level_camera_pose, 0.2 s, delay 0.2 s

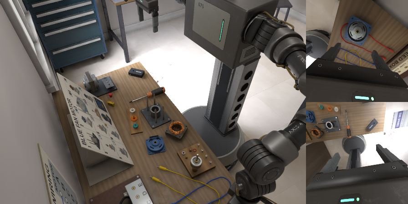R -47 519 949, 0 100 0, -53 0 85, 110. L 231 795 253, 0 100 1, -73 0 -68, 94. Base. Camera 895, -4 74 68, 100 5 0
R488630487500600500447500585110 L558699313500600501427500432094 B500500500

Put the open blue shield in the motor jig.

L565710307500600500415500447094
